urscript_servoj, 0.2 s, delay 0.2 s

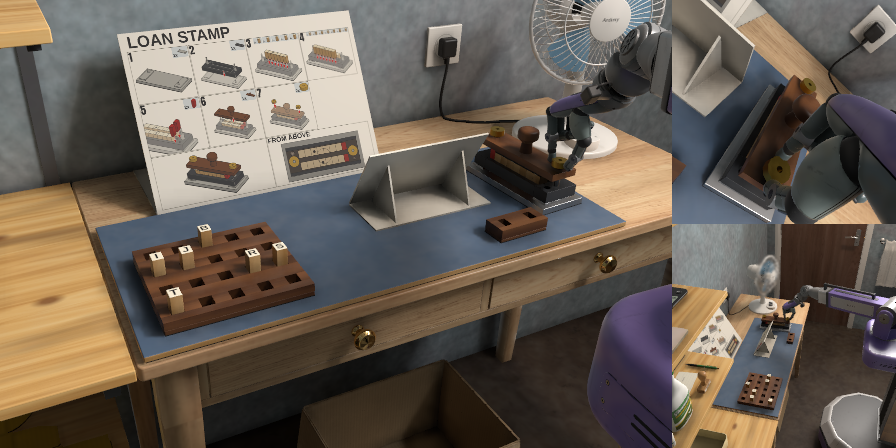R joints 24 81 43 22 -51 -38, 631 -179 95, -1 1 -100, 100 10 -1, 4, tips 14 30 122, 16 66 123, 7 33 70, -8 28 64, -17 31 56. Torso joints 635. Base. Camera -188 558 566, 80 -33 -50, -38 -93 1
servoj([0.4116, 1.4209, 0.043, 0.3918, -0.8931, -0.6713])
rq_move(245)
set_thumb([0.014, 0.030, 0.122])
set_index([0.016, 0.066, 0.123])
set_middle([0.007, 0.033, 0.070])
set_ring([-0.008, 0.028, 0.064])
set_little([-0.017, 0.031, 0.056])
set_torso([0.635])
set_base([0.000, 0.000, 0.0000])

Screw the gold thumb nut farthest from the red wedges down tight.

servoj([0.2308, 1.4149, 0.029, -0.3924, -0.8783, 0.6786])
rq_move(255)
set_thumb([0.018, 0.041, 0.119])
set_index([0.017, 0.055, 0.121])
set_middle([0.007, 0.032, 0.070])
set_ring([-0.008, 0.029, 0.062])
set_little([-0.017, 0.031, 0.057])
set_base([0.000, 0.000, -0.0001])
